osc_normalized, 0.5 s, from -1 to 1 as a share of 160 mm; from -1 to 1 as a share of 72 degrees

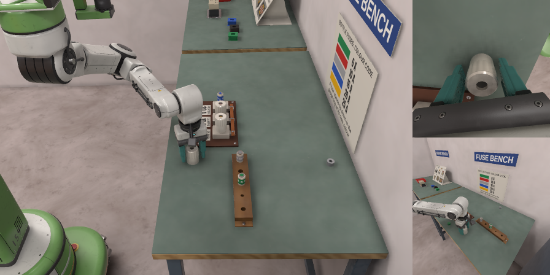R 663 69 27, 0 0 -100, -96 -26 0, 57. Base. Camera 722 -827 871, -1 76 -65, 100 -2 -4

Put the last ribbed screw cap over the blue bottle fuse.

[-0.005, 0.001, 0.004, 0.000, 0.000, 0.000, 0.33, 0.000, 0.000, 0.000]
